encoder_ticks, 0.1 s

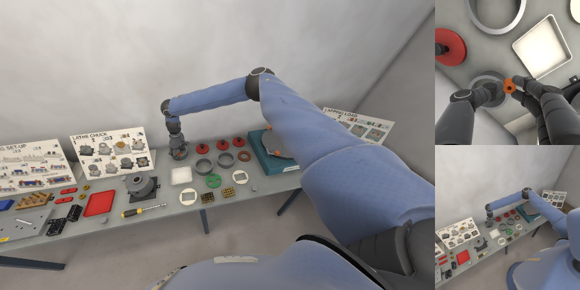R joints 89 9 -110 82 -65 -2 24, 813 99 107, 8 6 -100, -76 65 -2, 14, tips 0 -18 176, 15 18 178, -15 18 178. Torso joints 839. Base. Head -12 46. Camera 138 -20 852, 68 -14 -72, -21 -98 0
3056,2155,795,2985,1307,2022,2319,14,0,-18,176,15,18,178,-15,18,178,839,0,0,2048,1911,2571

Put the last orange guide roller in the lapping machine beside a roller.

3073,2212,797,3041,1294,2023,2349,0,0,-6,171,15,7,174,-15,8,174,837,0,0,2048,1913,2572
